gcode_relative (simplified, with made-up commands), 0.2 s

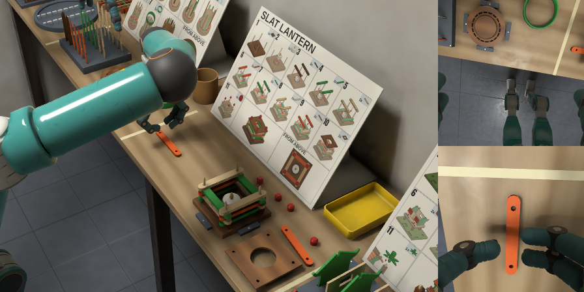R 521 -90 41, 0 -1 -100, 100 -4 0, 18, tips 0 -18 130, 12 17 131, -12 17 131. L 509 130 263, 0 0 -100, 0 -100 0, 126, tips 0 75 145, 12 -74 147, -12 -74 147. Base. Camera -110 -1078 953, 49 60 -64, 77 -63 0

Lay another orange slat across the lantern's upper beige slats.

T1 G91 G1 X1.3 Y9.1 Z-3.1 A0.0 B-0.1 C-2.5 S18.4
